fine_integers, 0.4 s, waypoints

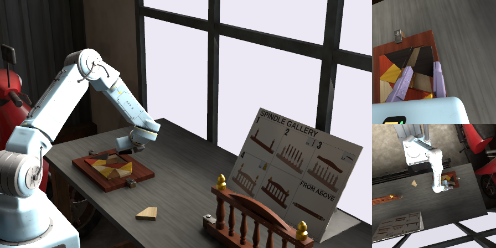R 573 303 65, 4 76 -65, 100 -5 0, 45. Base. Camera -257 -1257 842, 54 76 -36, 82 -58 -1
57264,30281,6509,-17592,-16643,-8127,4450,0,0,0

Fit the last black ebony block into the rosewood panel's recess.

56670,30267,5990,-16948,-17119,-7802,3853,1,11,1
